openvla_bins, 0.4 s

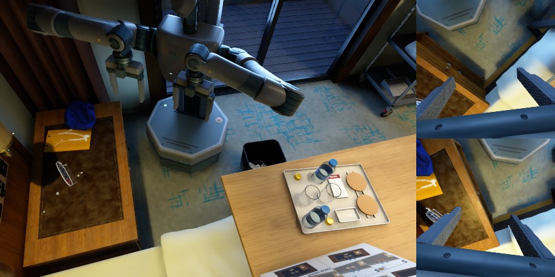R -325 -178 1108, -11 62 78, 96 27 -8, 100. L -67 -107 1087, -12 62 78, 91 39 -16, 128. Base. Camera 1769, 9 -55 -83

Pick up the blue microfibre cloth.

128 130 128 128 128 128 200 128 130 128 128 128 128 255 181 148 104
